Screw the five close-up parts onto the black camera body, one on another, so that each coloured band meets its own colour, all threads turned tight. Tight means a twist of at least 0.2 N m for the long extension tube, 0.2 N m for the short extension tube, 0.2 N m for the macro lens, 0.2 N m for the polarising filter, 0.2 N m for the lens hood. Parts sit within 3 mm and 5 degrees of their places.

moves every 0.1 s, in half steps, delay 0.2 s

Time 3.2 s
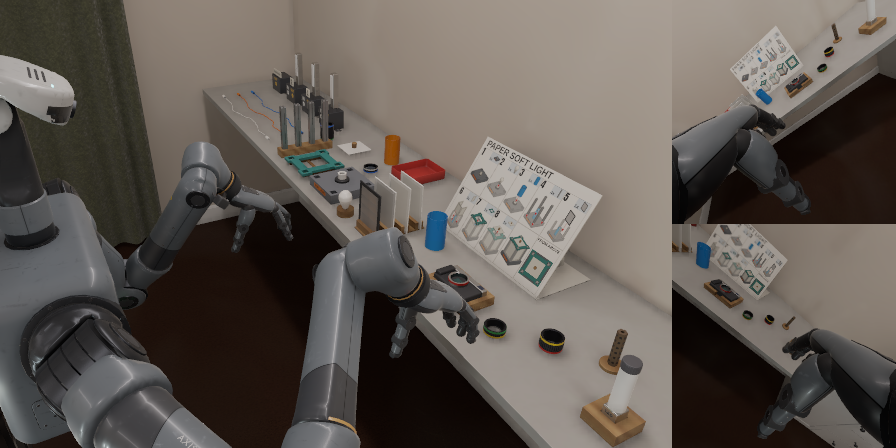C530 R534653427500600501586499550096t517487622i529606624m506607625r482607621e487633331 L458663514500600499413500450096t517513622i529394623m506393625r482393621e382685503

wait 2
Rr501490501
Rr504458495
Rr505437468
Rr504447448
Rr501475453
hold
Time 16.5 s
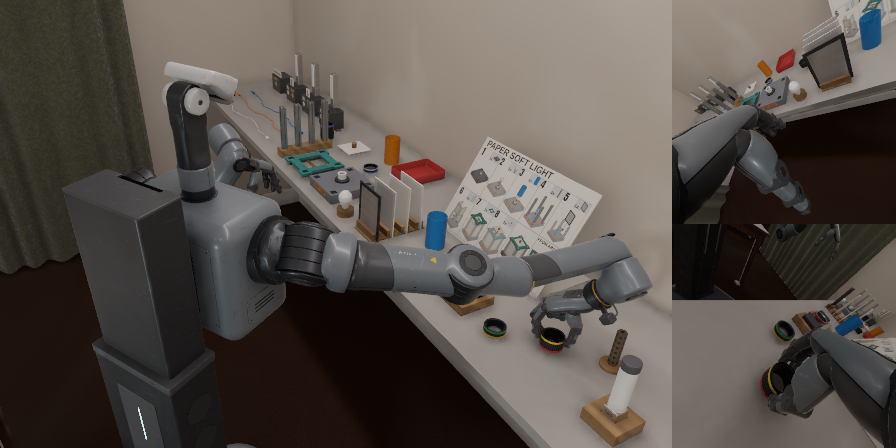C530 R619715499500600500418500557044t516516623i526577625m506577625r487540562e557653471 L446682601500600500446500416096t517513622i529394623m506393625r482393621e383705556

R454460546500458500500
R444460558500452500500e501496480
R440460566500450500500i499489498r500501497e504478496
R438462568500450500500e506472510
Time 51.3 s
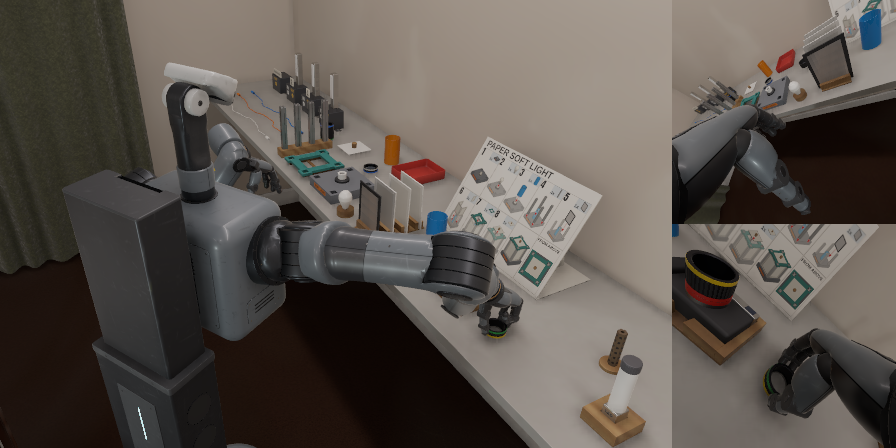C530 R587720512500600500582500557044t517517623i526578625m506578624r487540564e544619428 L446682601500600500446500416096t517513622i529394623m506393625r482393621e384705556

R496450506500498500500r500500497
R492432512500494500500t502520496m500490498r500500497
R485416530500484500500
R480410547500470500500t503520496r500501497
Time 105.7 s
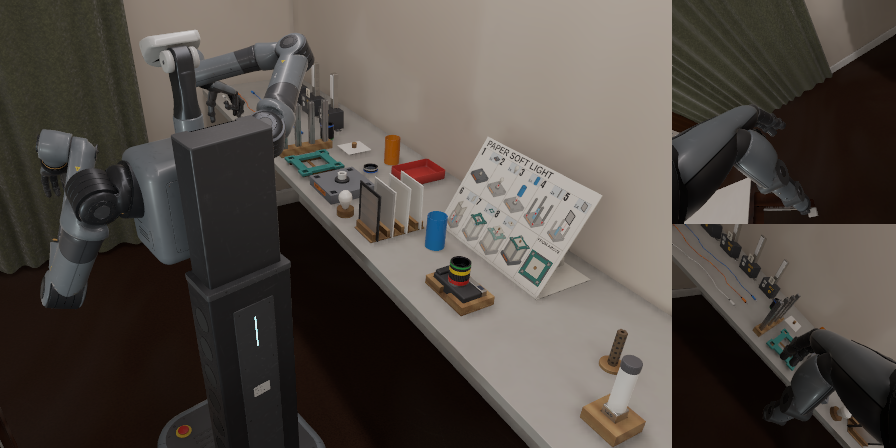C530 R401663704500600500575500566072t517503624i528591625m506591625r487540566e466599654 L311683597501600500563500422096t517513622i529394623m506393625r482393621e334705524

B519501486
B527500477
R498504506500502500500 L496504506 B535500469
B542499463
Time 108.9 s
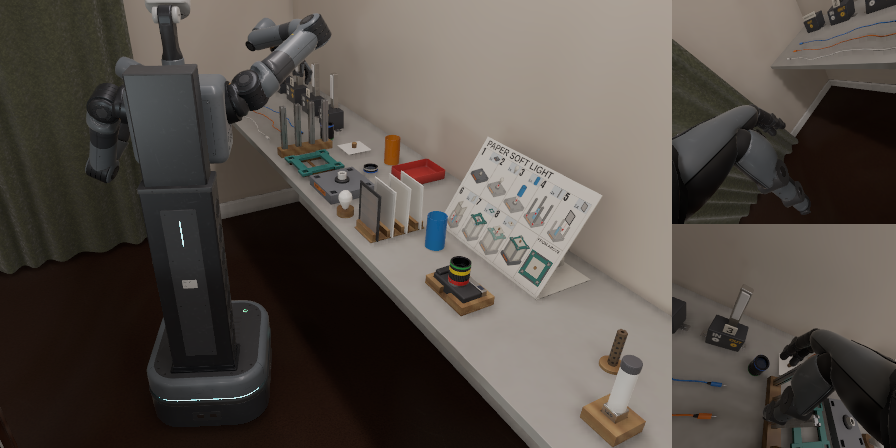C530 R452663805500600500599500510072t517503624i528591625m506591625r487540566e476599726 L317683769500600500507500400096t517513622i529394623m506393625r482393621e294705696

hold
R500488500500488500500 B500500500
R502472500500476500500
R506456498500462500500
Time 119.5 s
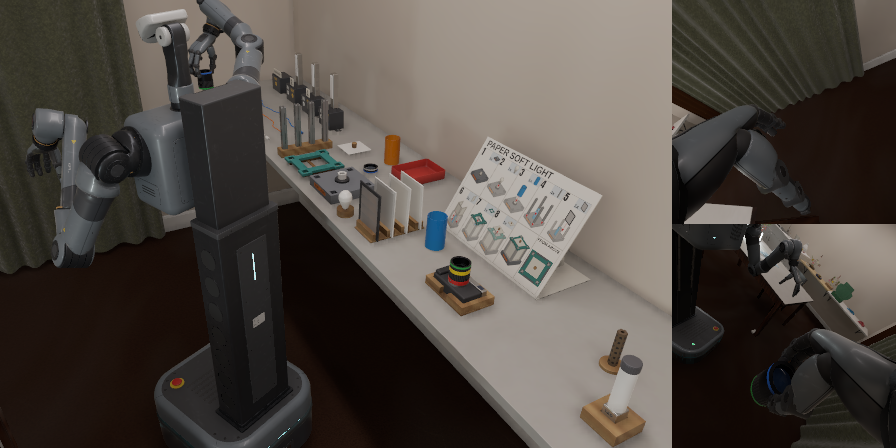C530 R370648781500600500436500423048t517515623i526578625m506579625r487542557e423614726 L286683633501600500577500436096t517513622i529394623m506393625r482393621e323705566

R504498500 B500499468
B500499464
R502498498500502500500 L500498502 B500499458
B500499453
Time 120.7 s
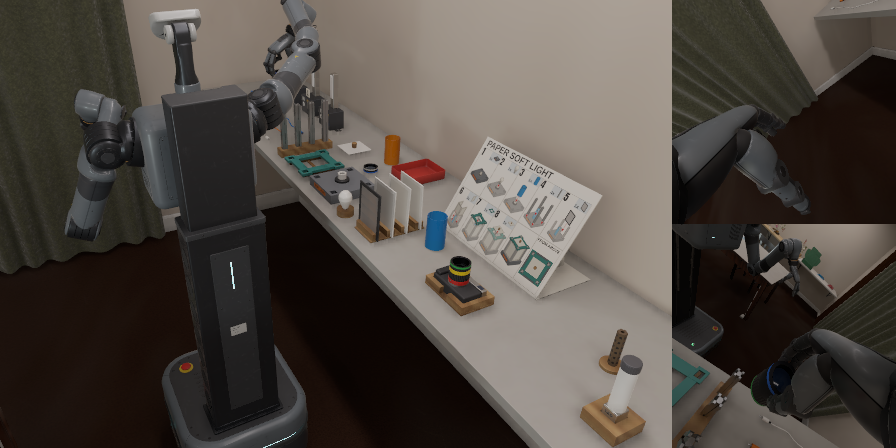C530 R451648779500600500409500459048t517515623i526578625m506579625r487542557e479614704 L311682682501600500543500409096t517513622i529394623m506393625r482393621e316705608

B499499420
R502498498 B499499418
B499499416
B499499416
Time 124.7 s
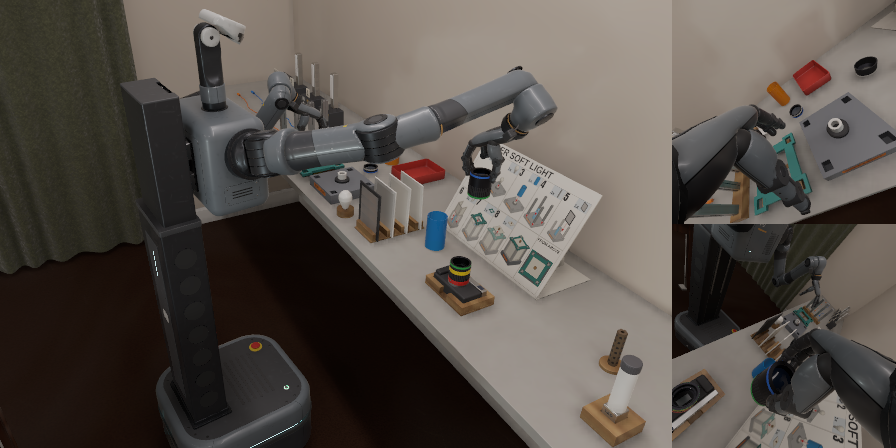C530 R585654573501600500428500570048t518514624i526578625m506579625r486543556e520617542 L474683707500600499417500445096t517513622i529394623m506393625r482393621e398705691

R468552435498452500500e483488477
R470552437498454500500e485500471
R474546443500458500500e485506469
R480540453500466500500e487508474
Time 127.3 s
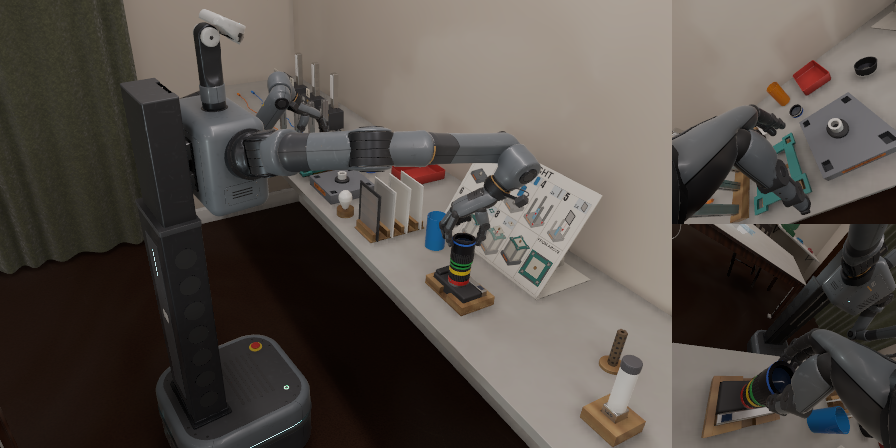C530 R574685548500600500400500509048t517515624i526578625m506579624r486543556e515617532 L474683707500600499417500445096t517513622i529394623m506393625r482393621e398705691

R500502500500534500500
R500502498500554500500t501521496
R502502498500576500500e481492475
R502502498502592502500
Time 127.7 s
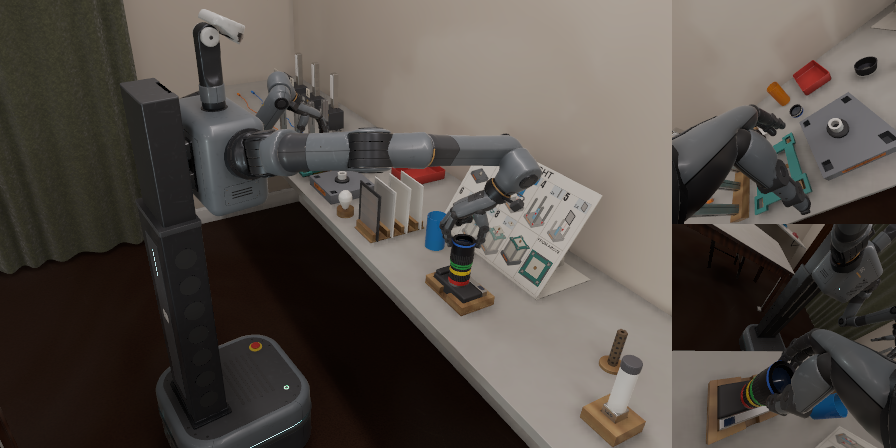C530 R573686548500600500406500534048t517515624i526578625m506579624r486543556e514618530 L473683707500600499417500445096t517513622i529394623m506393625r482393621e398705691

R502502498502598502500
R502502498502600500500
R502502496500602500500
R502502496500602502500
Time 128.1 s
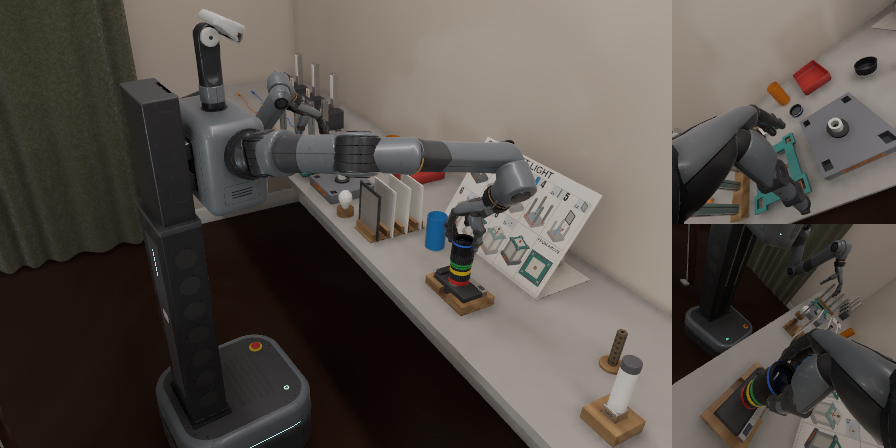C530 R573686548500600500444500583048t517515624i526579625m506580624r486543556e509617523 L473683707500600499417500445096t517513622i529394623m506393625r482393621e398705691

R502504494502602502500
R502504494502602500500
R502504492500598500500e417504457
R502506492498594500500e429500470
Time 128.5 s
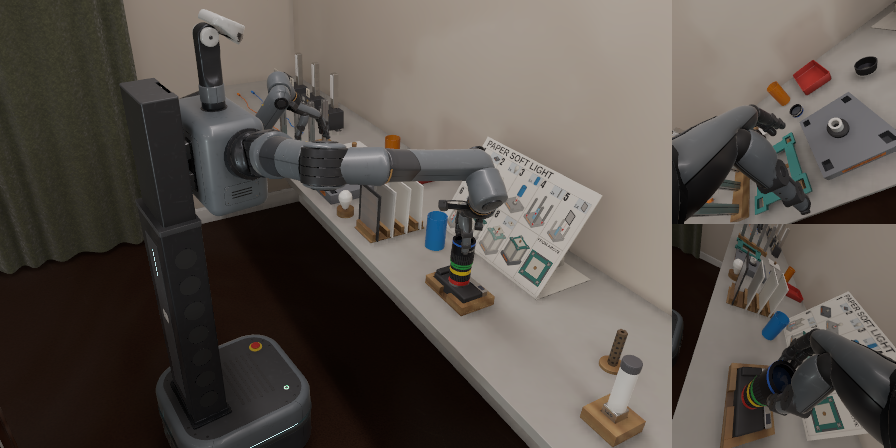C530 R573686548499600500518500598048t517516623i527579625m506580624r486543556e492616509 L473683707500600499417500445096t517513622i529394623m506393625r482393621e398705691

R502506492498584500500
R502506492500574500500
R502506490500570500500e476466505
R500506490498568500500e482466507
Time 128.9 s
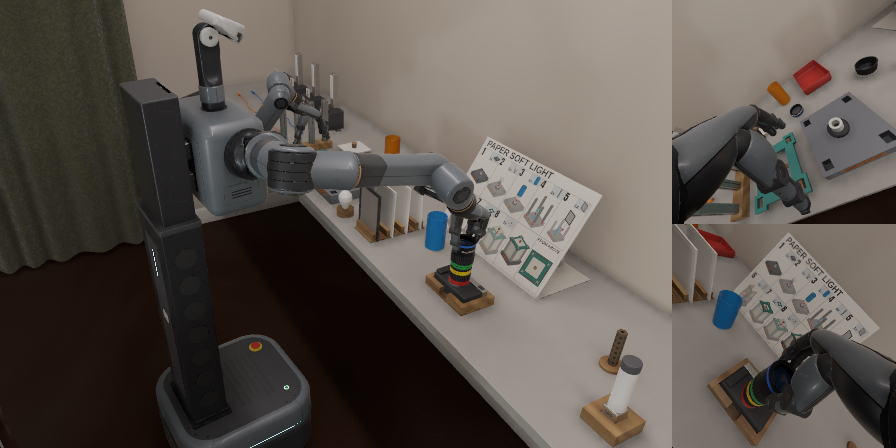C530 R573685548499600500579500561048t518516624i527579625m506580624r486543556e475614502 L473683707500600499417500445096t517513622i529394623m506393625r482393621e398705691

R500508494498566500500t499519497e492480506
R500508494498568500500e502492504
R500508494498580500500e514500504
R500508496498592500500e534508507
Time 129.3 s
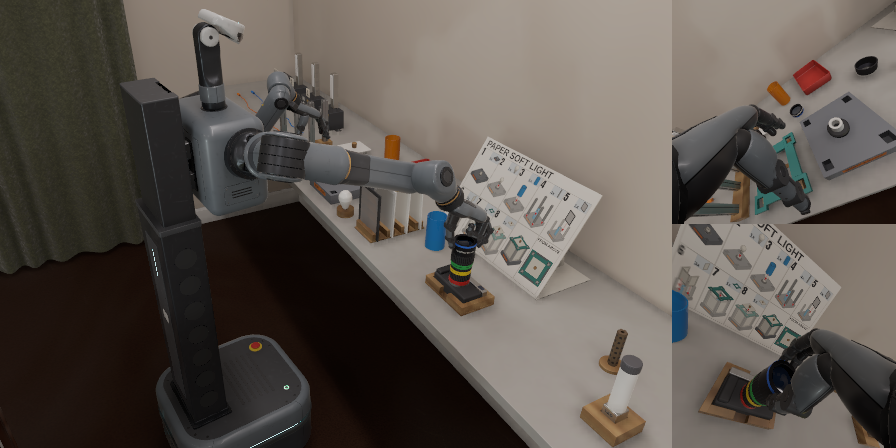C530 R573685548499600500599500515048t518515624i526579625m506580624r486543556e473610503 L473683707500600499417500445096t517513622i529394623m506393625r482393621e398705691

R500508496498600500500
R500508496500602500500
R498506494498602502500
R498506496498602502500
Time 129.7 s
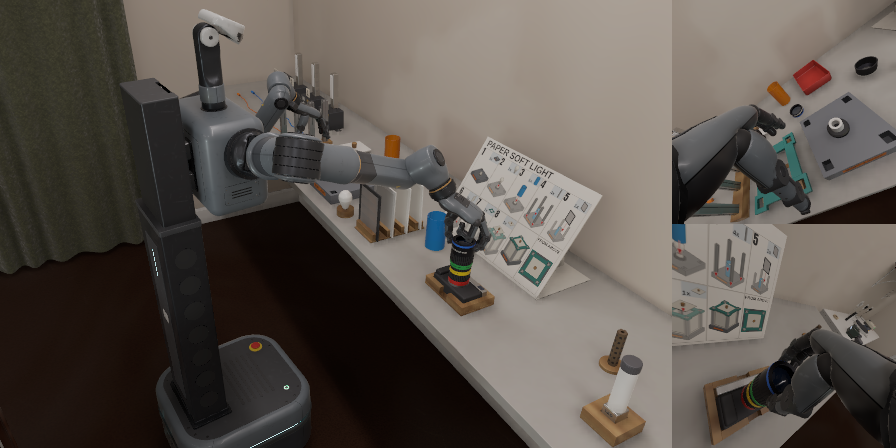C530 R573685549500600501584501445048t517514624i526578625m506579624r486543556e483612506 L473683707500600499417500445096t517513622i529394623m506393625r482393621e398705691

R498506498498602502500
R496504500498600504500
R496504500498592504500
R498504502498580502500e551514542
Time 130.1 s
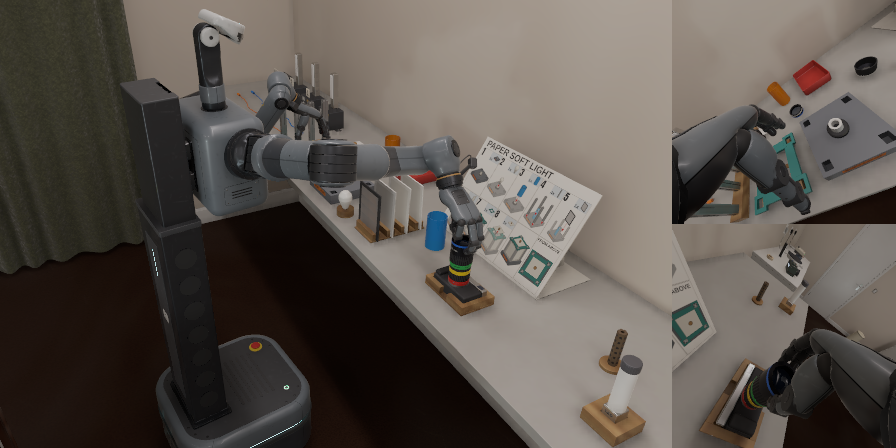C530 R573685548501600501531501405048t516514624i526577625m506578624r486543556e496616511 L473683707500600499417500445096t517513622i529394623m506393625r482393621e398705691

R496504502498550502500t502522496i500492499m500491498
hold
R496504500500504502500
hold
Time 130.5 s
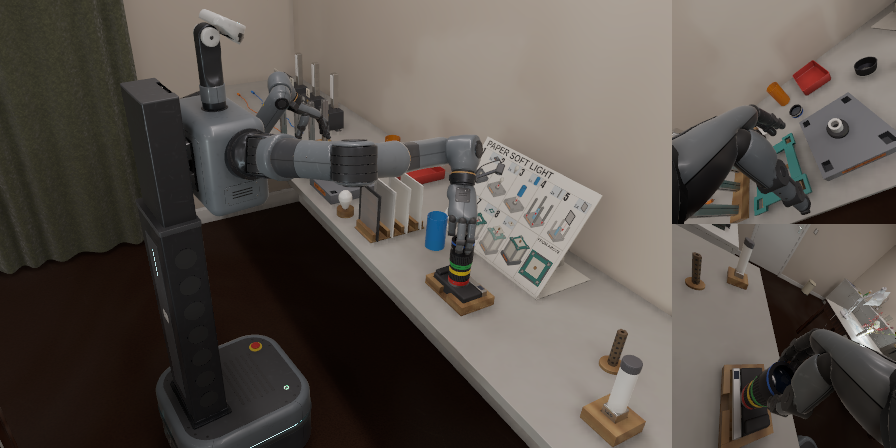C530 R574685548501600500483500402048t516514624i526578625m506579624r486543556e507620519 L474683707500600499417500445096t517513622i529394623m506393625r482393621e398705691

Rt502518497i500492499m500491498
R498504502500502502500t501507500i500497500m500496500
R498504502500506502500t500499500i500501500m500501500
Ri500501500
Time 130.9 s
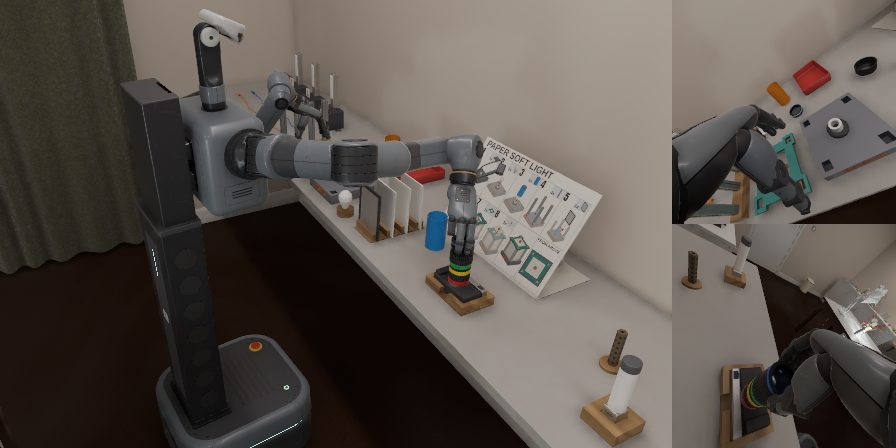C530 R574685548501600500481500402048t517514624i526578625m506579624r486543556e507620520 L473683707500600499417500445096t517513622i529394623m506393625r482393621e398705691

R496504500500496502500t499499500i500502500m500502500
R498502500500468500500t499498500i500502500m500502500
R500498498500436500500t499496500i500504500m500505500
R500498496500412500500t500496500m500503500r500499505
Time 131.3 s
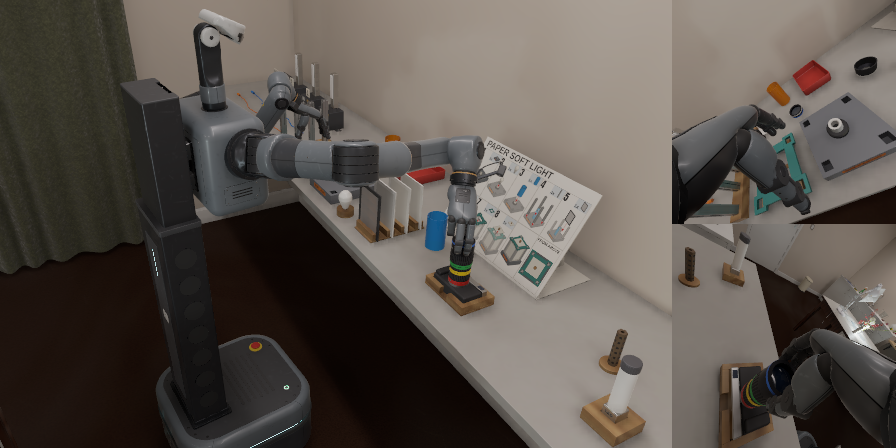C530 R573686548500600500483500401052t516512624i527581625m506581624r486543556e507620520 L474683707500600499417500445096t517513622i529394623m506393625r482393621e398705691

R500498496500398498500t501498500m500502500
R500498496500392498500r500499505
R500498496500390498500r500499505
R502498498500390498500r500499505e413480463
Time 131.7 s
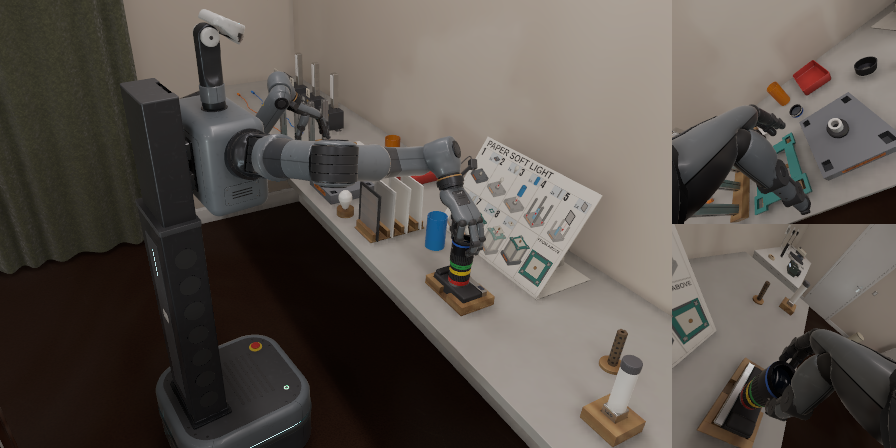C530 R573686548499600500559501419059t517508624i527584625m506584624r487542561e492615509 L473683707500600499417500445096t517513622i529394623m506393625r482393621e398705691

R502498498500392498500r500499504
R502498498502400498500t500501500
R500498498502412498500r500499501
R500498498502420500500e476482501
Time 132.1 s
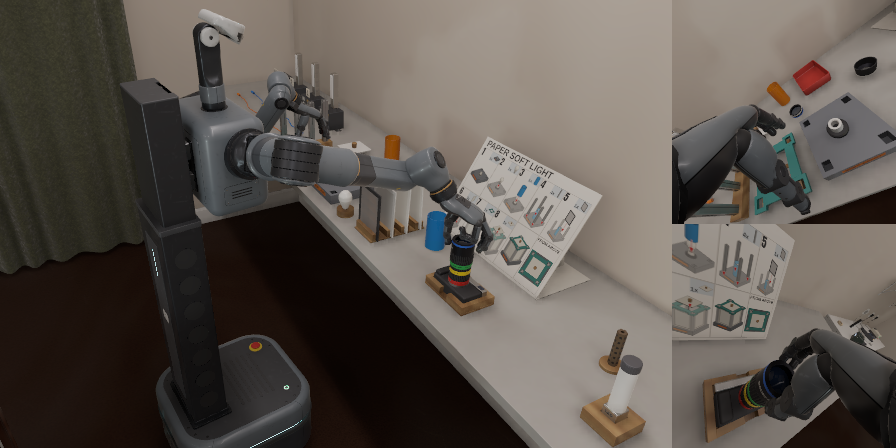C530 R573685548499600499599501487059t517508624i527584625m506584624r487541566e476611503 L473682707500600499417500445096t517513622i529394623m506393625r482393621e398705691

R502498498502426500500
R502498500500432498500
R502498500500434498500
R500500500500430500500
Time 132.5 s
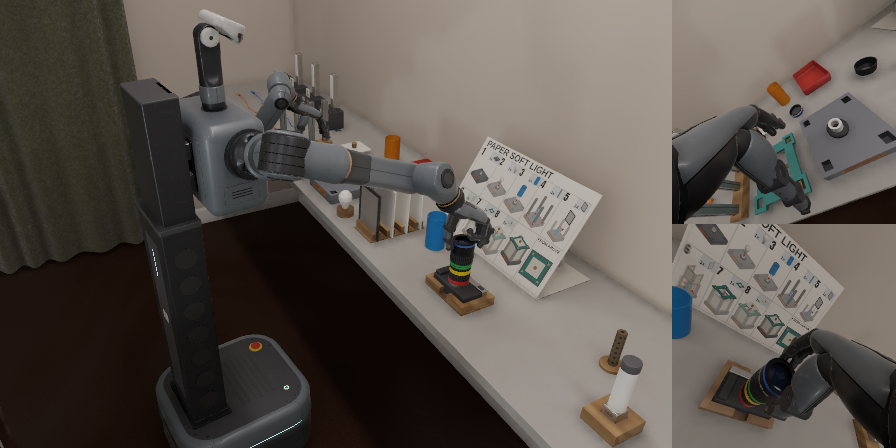C530 R573685548500600500591500542059t517509624i527584625m506584624r487540566e473609503 L473683707500600499417500445096t517513622i529394623m506393625r482393621e398705691

R498500502500428500500
R498500504500426500500
R498500504500414500500
R500498502500398500500
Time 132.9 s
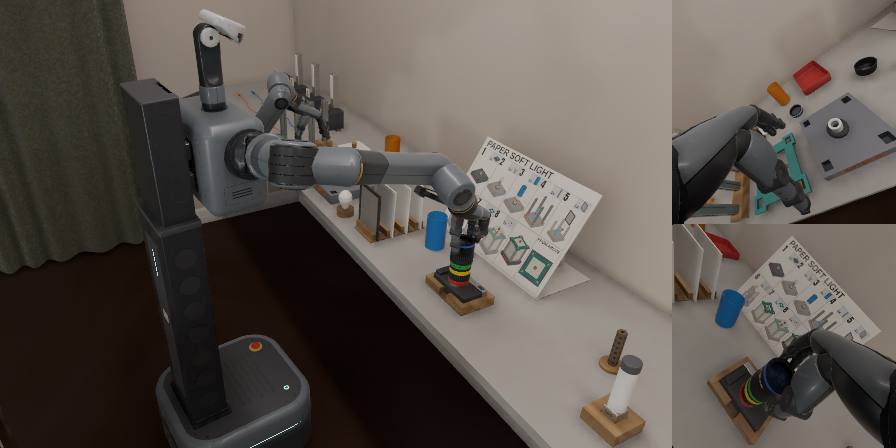C530 R574685547500600499557500582059t517509624i527585625m506584624r487540566e480614503 L473682707500600499417500445096t517513622i529394623m506393625r482393621e398705691

R500498502500390498500
R500500502500390498500
R500500502498390500500
R498500500498390500500
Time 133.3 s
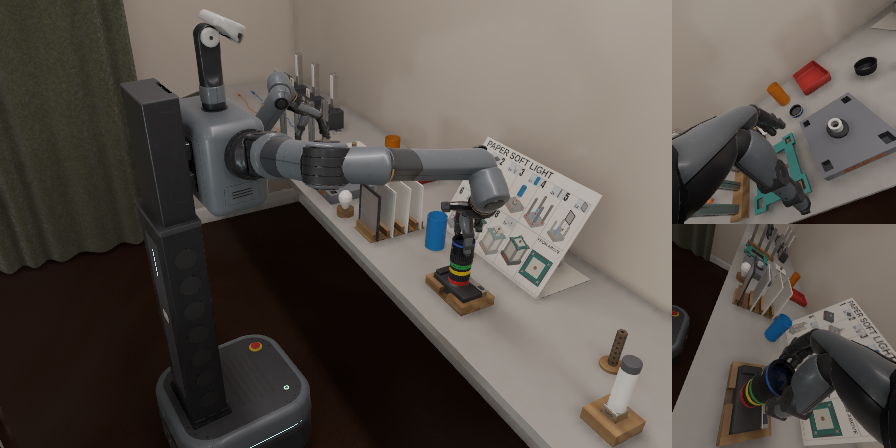C530 R574685547501600500481500598059t517509624i527585625m506584624r487540566e497617512 L474683707500600500417500445096t517513622i529394623m506393625r482393621e398705691

R498502500498390500500e566508570
R498504498496392500500
R498502498496400498500
R498502498496414500500e523500535
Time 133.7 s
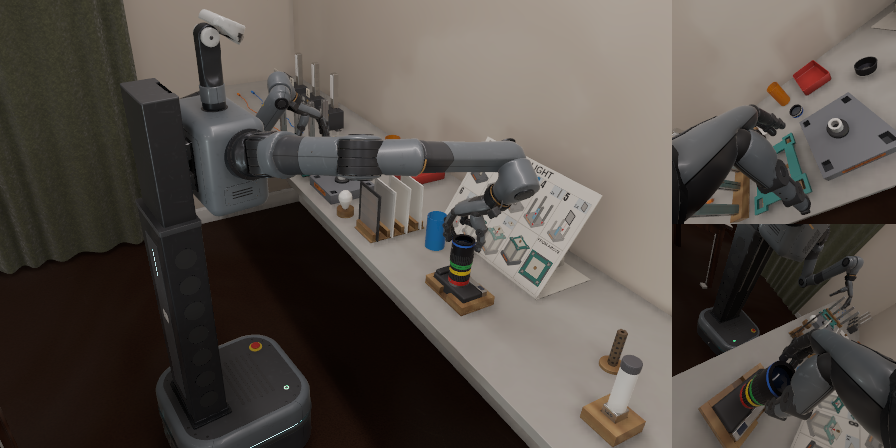C530 R574685547501600501420500560059t517509624i527585625m506584624r487540566e510618523 L474683707500600500417500445096t517513622i529394623m506393625r482393621e398705691

R498500498496444500500
hold
R498502498498496500500
R500502498
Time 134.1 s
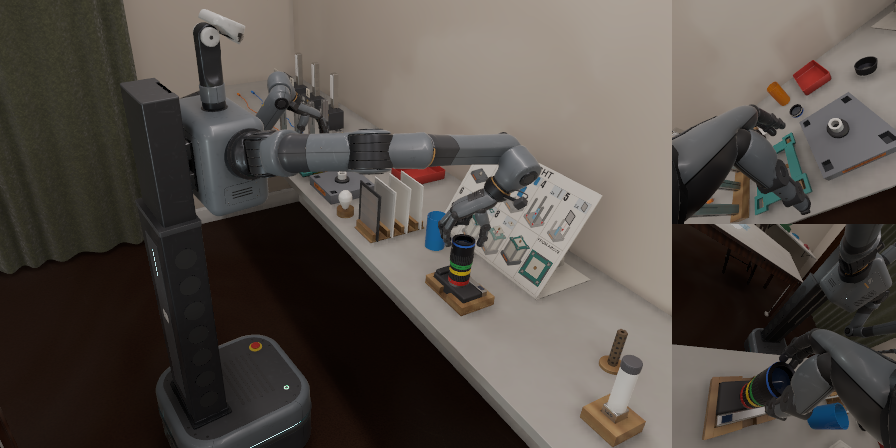C530 R573685547500600501401500511059t517509624i527585625m506584624r487540566e515619531 L473683707500600499417500445096t517513622i529394623m506393625r482393621e398705691

Rt500501500i500499500m500499500
Rt500505500i500496500m500495500
Ri500495500
Ri500495500m500495500
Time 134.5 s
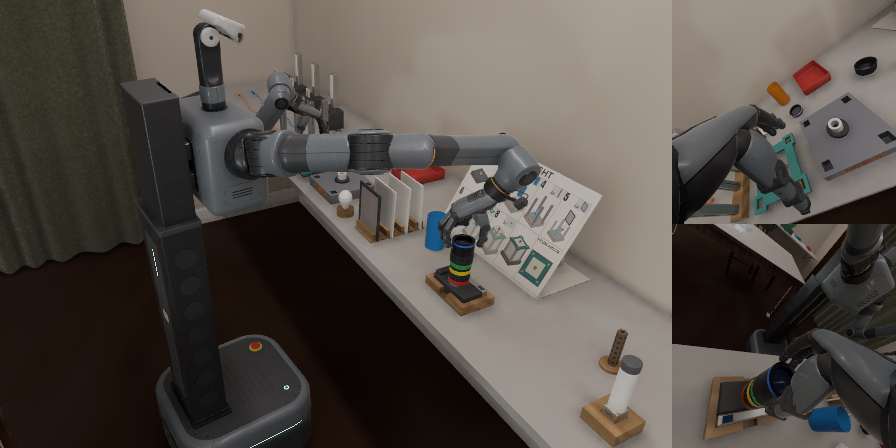C530 R573685547500600500401500511058t517509624i527584625m506584624r487540566e515619531 L473683707500600499417500445096t517513622i529394623m506393625r482393621e398705691

Rt500499500i500495500m500500501
Ri500495500m500501500
Ri500498500
Rt500505499m500497499
Rt500510499i500496499m500494499r500500497
Rt501514499i500494499m500493499
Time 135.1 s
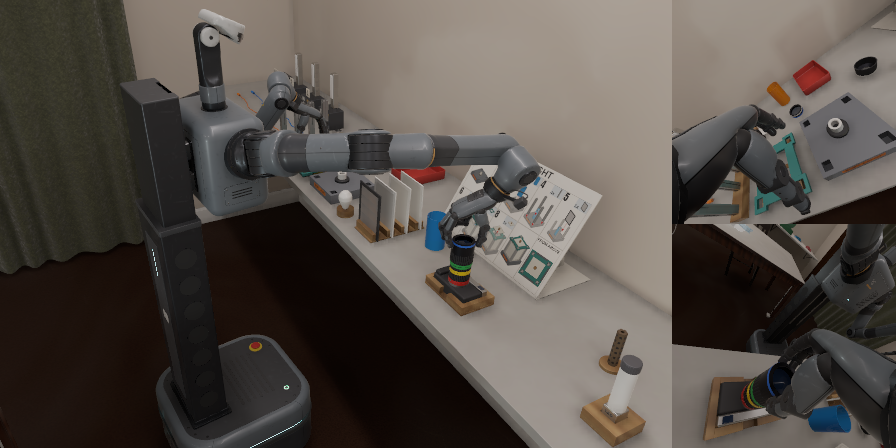C530 R573685547500600500401500511050t517513623i526578625m506580624r487540566e515619531 L473683707500600499417500445096t517513622i529394623m506393625r482393621e398705691

R500500500500502500500i499493499r500500497
R500500500500528500500t501513499i499492499m500492499r500500497
R500500500500560500500r500500497
R500500500502584500500r500500497
R502500500502600500500r500500497
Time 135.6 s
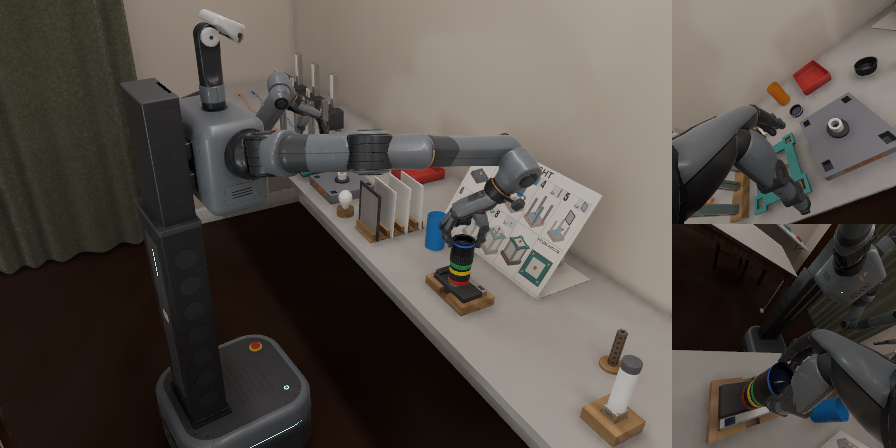C530 R573685547500600499406500533048t517514624i526577625m506579625r487540562e514619529 L473683707500600499417500445096t517513622i529394623m506393625r482393621e398705691

R502500500502608502500
R502500498502610502500r500501498
R502500498502610502500
R502502496502610500500
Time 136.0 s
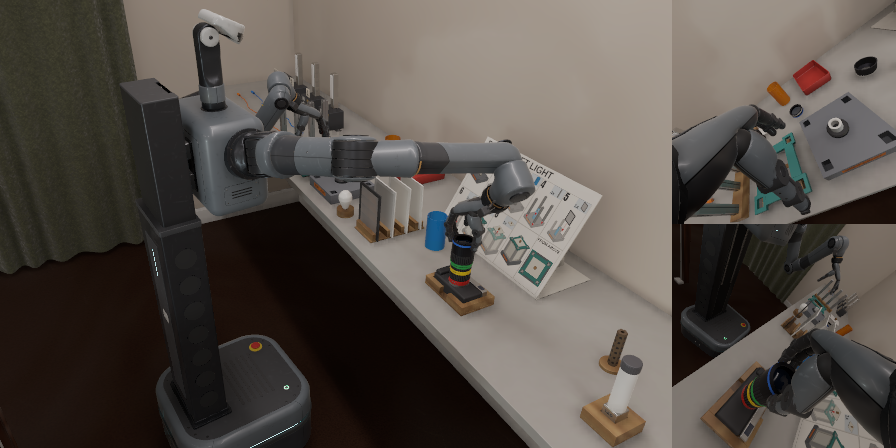C530 R573685548500600499448501585048t517515624i526578625m506579625r487540559e507618521 L473683707500600499417500445096t517513622i529394623m506393625r482393621e398705691

R502502496500610500500r500501499e408498441
R502504494500610502500
R504506496502600500500
R502504492500584500500r500501499
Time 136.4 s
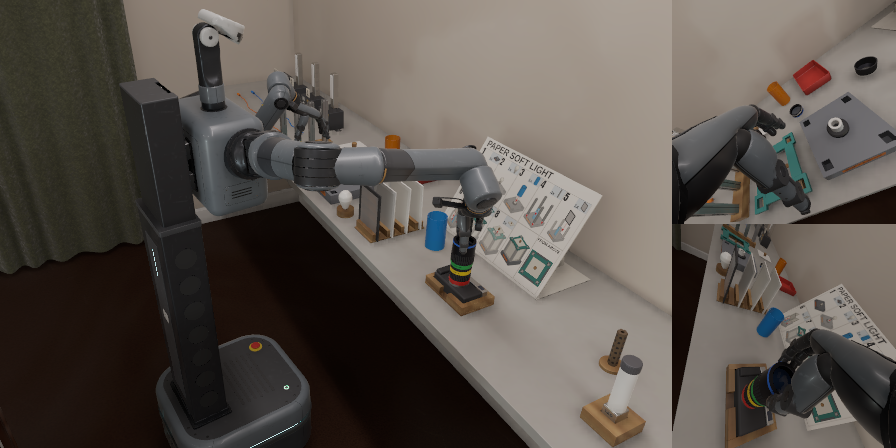C530 R573685548499600499538501593048t517515624i526578625m506579625r487542558e484616505 L473683707500600499417500445096t517513622i529394623m506393625r482393621e398705691

R502506492500576500500
R502506492498574500500
R500506492498570500500
R500506494500566500500
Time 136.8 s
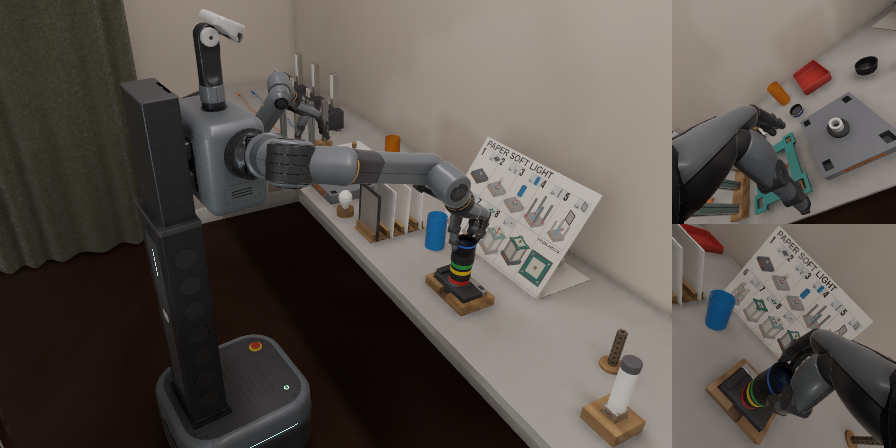C530 R573685548499600500584501554048t518514624i526578625m506579625r486543557e474611503 L473683707500600499417500445096t517513622i529394623m506393625r482393621e398705691

R500506494500568500500
R500508494498574500500e508508498
R500508494498578500500e518520495
R500508496498590500500t498513498e540518505
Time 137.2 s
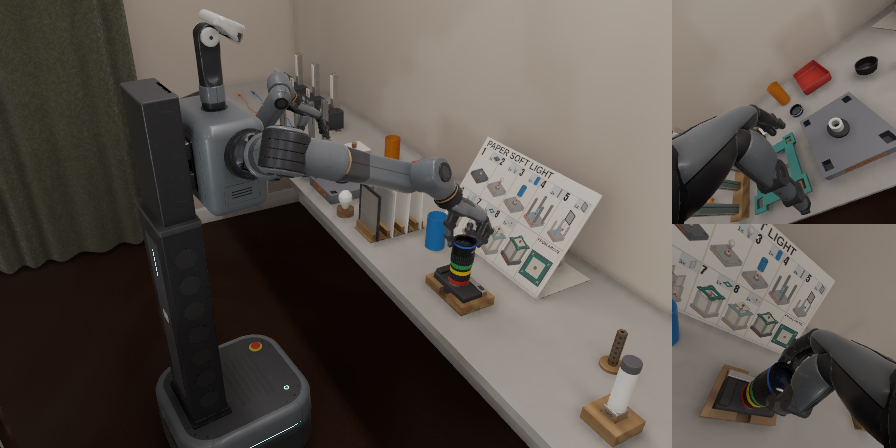C530 R573685549499600500599501512048t518514624i526578625m506579625r486543557e473608504 L473683707500600499417500445096t517513622i529394623m506393625r482393621e398705691

R500506496498602500500e562522514
R500506496498608500500
R500506496498610502500
R498504496498610502500
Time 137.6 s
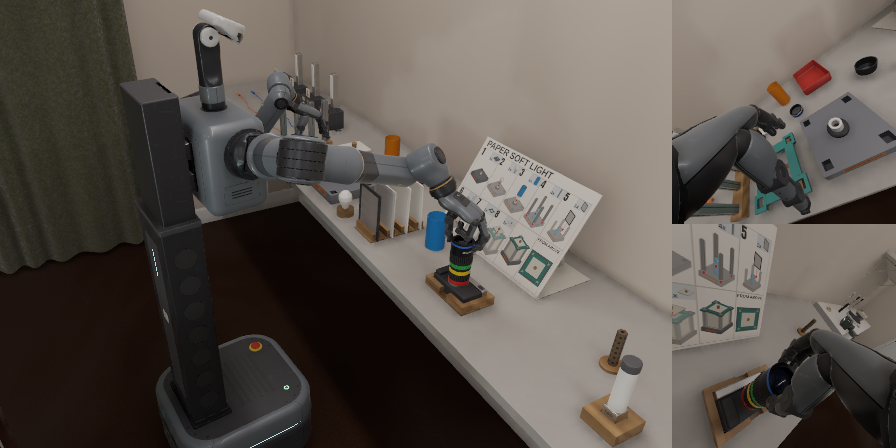C530 R573685549500600501583501445048t517513624i526576624m506578624r486543557e481612505 L473683707500600499417500445096t517513622i529394623m506393625r482393621e398705691

R498504498498608502500
R496504500498600504500
R496502502498588504500t502515499i500495500
R496502504498554502500
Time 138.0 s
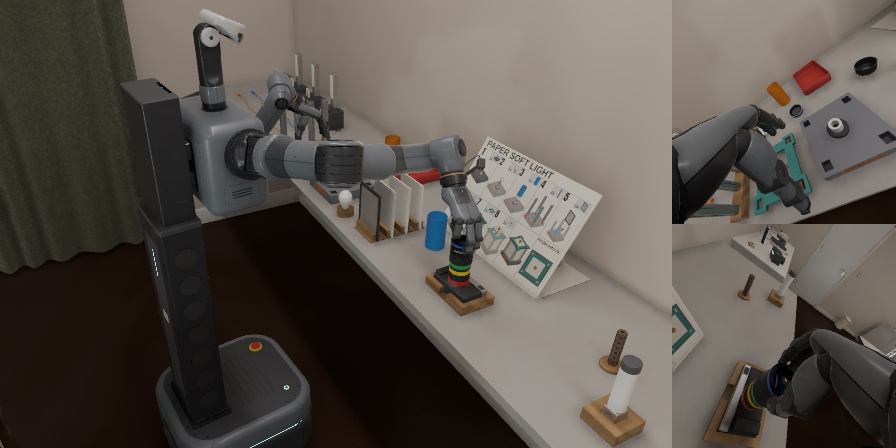C530 R574685548501600501507501400048t515513623i526576624m506578624r486543557e503619516 L474683707500600500417500445096t517513622i529394623m506393625r482393621e398705691

R496502504500520502500
hold
hold
hold
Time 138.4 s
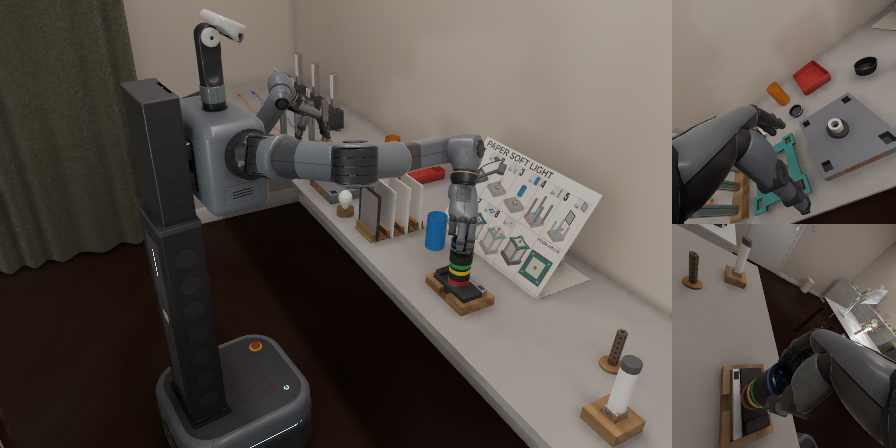C530 R574685548500600501482501402048t517514624i526577625m506579625r486543557e507620519 L474683707500600500417500445096t517513622i529394623m506393625r482393621e398705691

R498504502498504502500t500512499m500494499
R498502502498508502500t500505500i500497500m500497500
R496502502500502500500t500499500i500501500m500501500
R496504502500490500500t500499500i500501500m500501500
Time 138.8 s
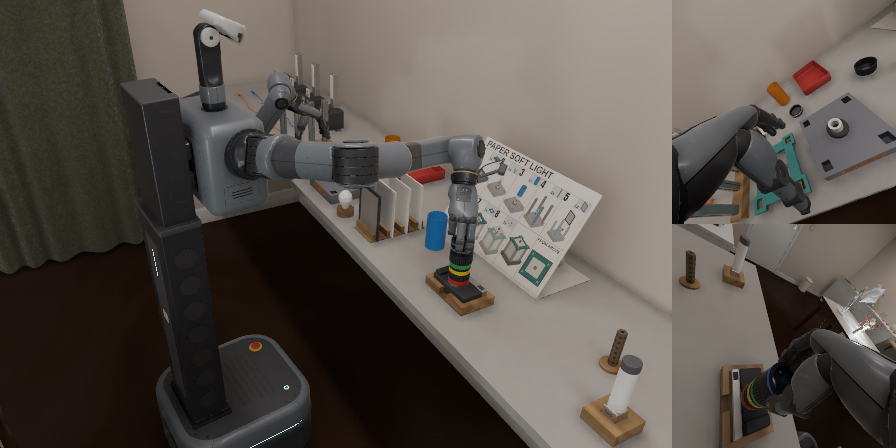C530 R574685548500600500479500402048t517513624i526577625m506579625r486543557e508621520 L474683707500600499417500445096t517513622i529394623m506393625r482393621e398705691

R496502500500460502500t500498500i500502500m500502500
R498500498500430500500t500498500i500502500m500503500
R500500496500410498500t500496500i500505500m500505500
R500500496500396498500i501506500r500499505
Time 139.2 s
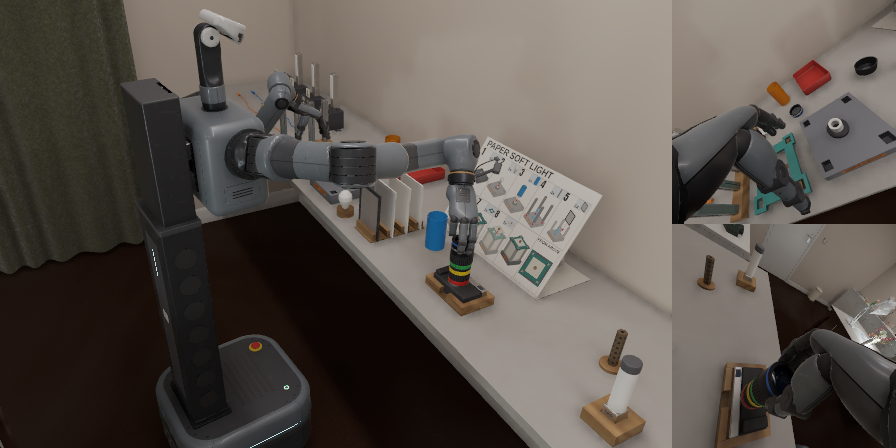C530 R574686548500600500507500400053t517510624i527580625m506581625r486543557e503619516 L474683707500600499417500445096t517513622i529394623m506393625r482393621e398705691

R500500496500390500500i500504500
R500500498500390500500t499500500r500499505e413476457
R500498498500390498500t499501500r500499505
R500498498500392498500t499502500r500499505
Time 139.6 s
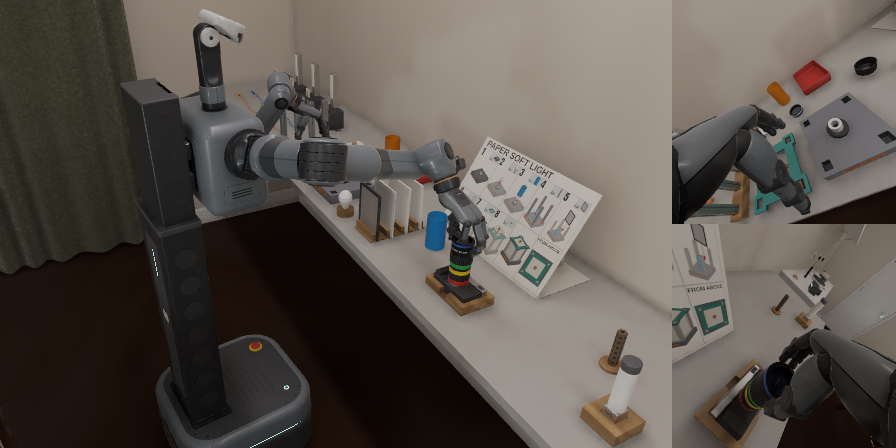C530 R574686548499600500570501428061t517507624i527585625m506585625r487542561e491614509 L473682707500600499417500445096t517513622i529394623m506393625r482393621e398705691

R500500496500402498500
R502500498502412498500t500501500
R502500500502420500500e482486501
R502498500500428500500
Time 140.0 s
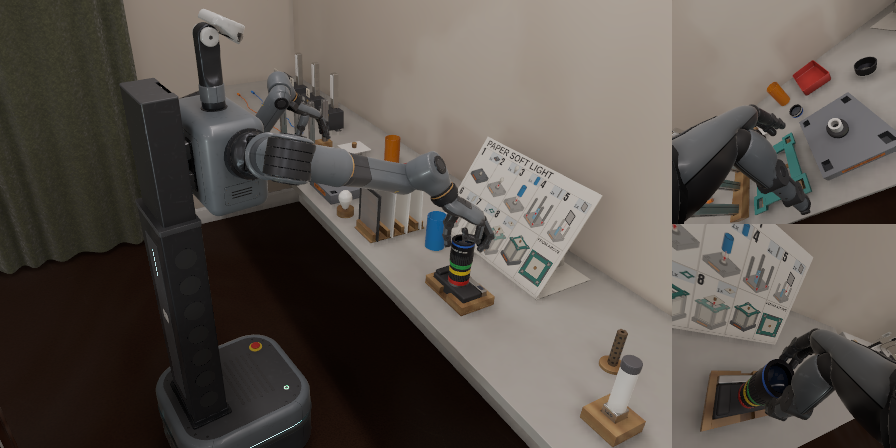C530 R573686548499600499600501498060t516509624i527585625m506585625r487541566e475611503 L473682707500600499417500445096t517513622i529394623m506393625r482393621e398705691

R500498500500432498500
R500498500502432498500
R500500502502430500500
R500500504500428500500
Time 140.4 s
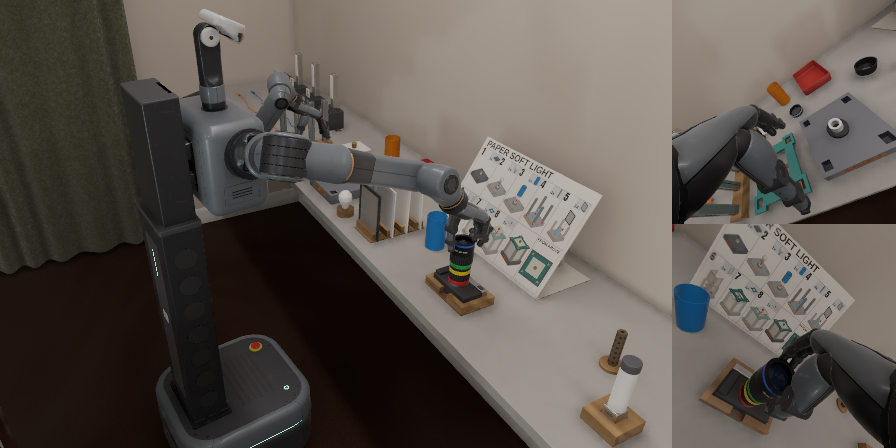C530 R573686547500600500583500556060t516509624i527585625m506585625r487541566e474611503 L473683707500600499417500445096t517513622i529394623m506393625r482393621e398705691

R500500504500424500500
R498498502500410500500
R498498502500396498500
R500498502500392498500
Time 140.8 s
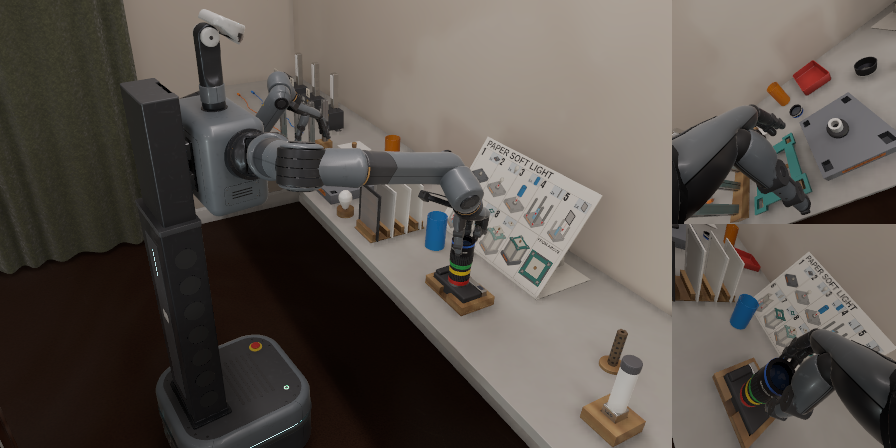C530 R573686547500600500537500593060t516509624i527585625m506585625r487541566e484615505 L473682707500600499417500445096t517513622i529394623m506393625r482393621e398705691

R500500502498390500500
R500500502498390500500
R498502500498390500500
R496502498498390500500e564510568
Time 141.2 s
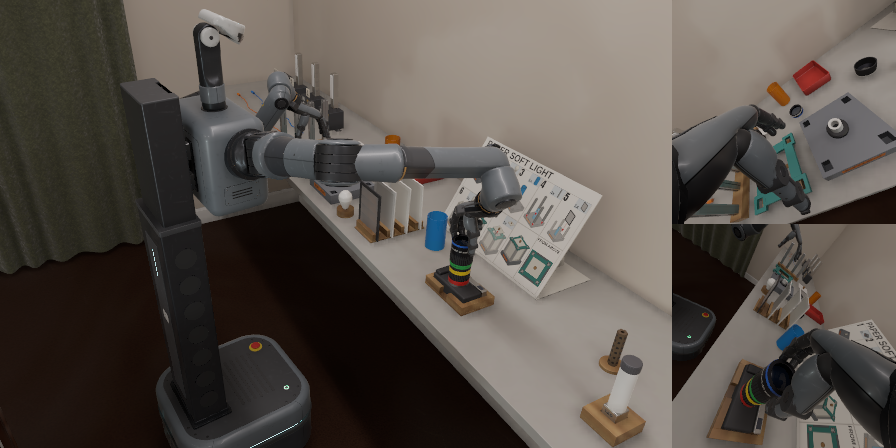C530 R574685547501600500466500594060t516509624i527585625m506585625r487541566e499617513 L473683707500600500417500445096t517513622i529394623m506393625r482393621e398705691

R498502498496392500500
R500500500496402498500e534502547
R498502498496418500500
R498502498496452500500
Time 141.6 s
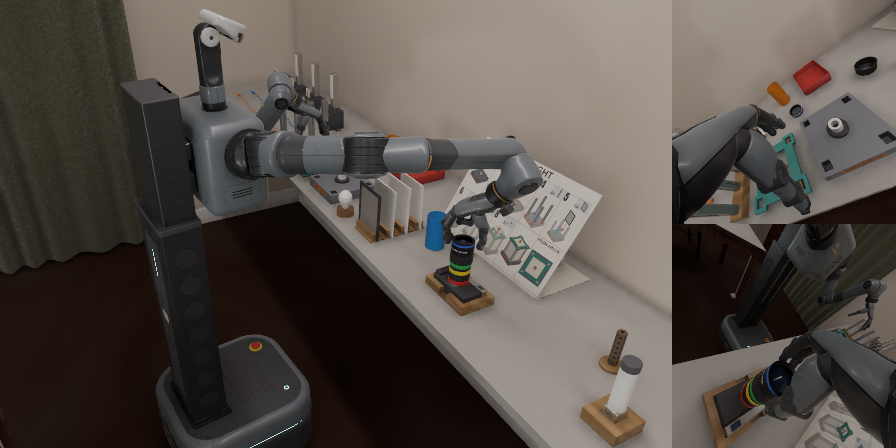C530 R574685548501600501405500532060t516509624i527585625m506585625r487541566e514619529 L474683707500600500417500445096t517513622i529394623m506393625r482393621e398705691

hold
R498500498498498500500
hold
R500500500t500502500i500499500m500497500
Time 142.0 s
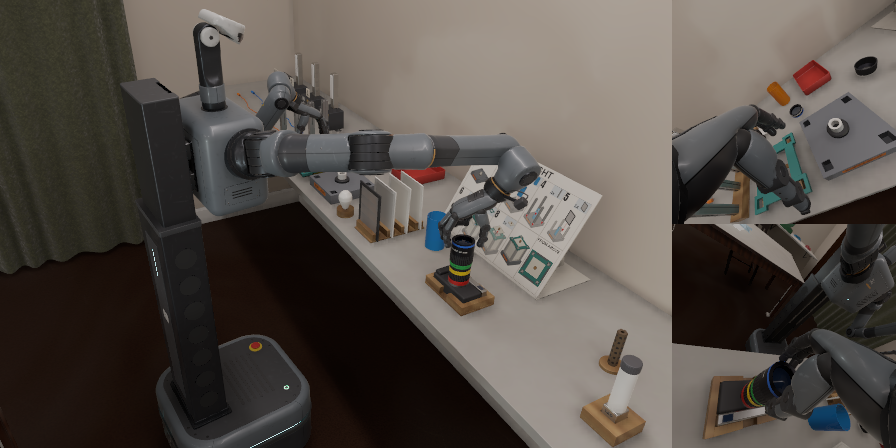C530 R574685547500600500401500511060t516509624i527585625m506585625r487541566e515619531 L473683707500600500417500445096t517513622i529394623m506393625r482393621e398705691

Rt500504500i500497500m500495500
Rm500495500
Rt500504500i500497500m500495500
Rt500504500i500496500m500499500
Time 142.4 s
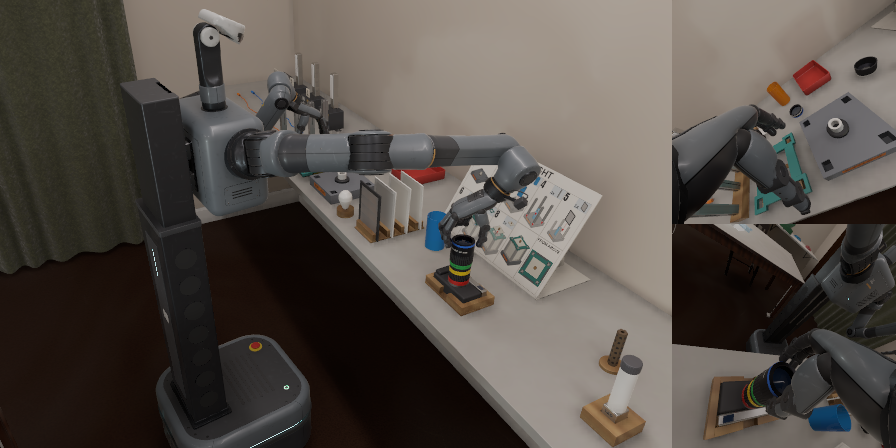C530 R574685547500600500401500511055t517511624i527583625m506582625r487541566e515619531 L473683707500600499417500445096t517513622i529394623m506393625r482393621e398705691

Rt500499500i500495500
Ri500495500
Rt500500499i500500499m500499499
Rt501506499i500498499m500496499
Rt501511499i500495499m500494499r500500497
R500500500500504500500t501513499i499493500m500493499
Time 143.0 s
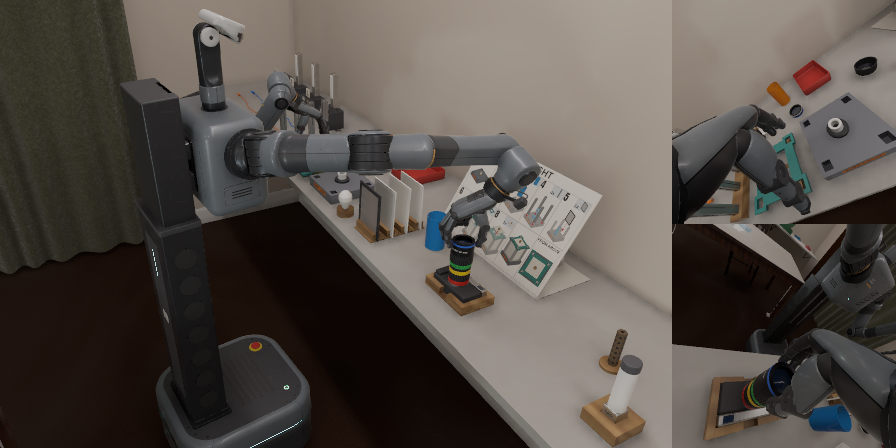C530 R573685547500600500401500511052t517512624i526579625m506581625r487541566e515619531 L473683707500600499417500445096t517513622i529394623m506393625r482393621e398705691

R500498500500532500500r500500497
R500498500502566500500t501513498i499492499m500491498r500500497
R502500500502590500500t501513499r500500497
R502500500502602502500e462488455
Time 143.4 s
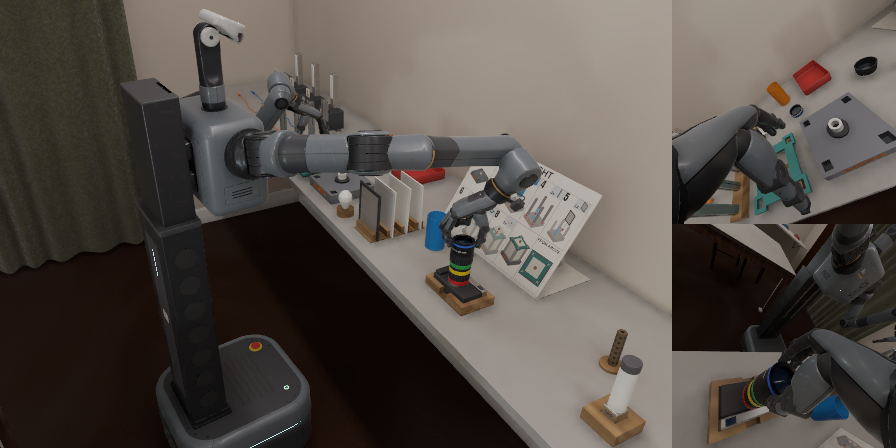C530 R573685547500600500407500536048t517514623i526578625m506580625r487541563e514619529 L473683707500600499417500445096t517513622i529394623m506393625r482393621e398705691

R502500500502608502500r500500497
R502500498502608500500
R502500498502610500500
R502502496502610502500r500501498
